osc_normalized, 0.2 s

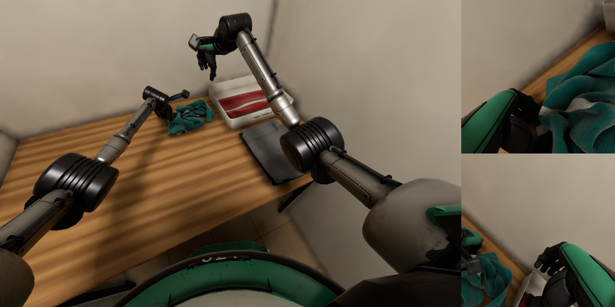R 720 4 235, 21 11 -97, 86 44 24, 46, tips 15 16 124, 21 77 125, 4 77 125, -13 78 122, -28 80 109. L 726 204 18, 3 2 -100, -95 -32 -3, 33, tips 15 -22 124, 22 -70 125, 4 -71 126, -13 -71 121, -28 -74 109. Base. Head -7 49. Camera 138 -10 526, 57 -8 -82, -12 -99 1

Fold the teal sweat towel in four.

[0.000, 0.000, 0.000, 0.000, 0.000, 0.000, 0.04, 0.000, 0.000, 0.000, 0.000, 0.000, 0.000, 0.000, 0.000, 0.000, 0.000, 0.000, 0.000, 0.000, 0.000, 0.000, 0.000, 0.000, 0.000, 0.000, 0.000, 0.000, 0.46, 0.003, -0.044, -0.002, -0.007, 0.026, -0.003, 0.000, 0.012, -0.003, 0.000, 0.041, 0.000, 0.000, 0.037, 0.000, 0.000, 0.000, 0.000, 0.000, 0.000]
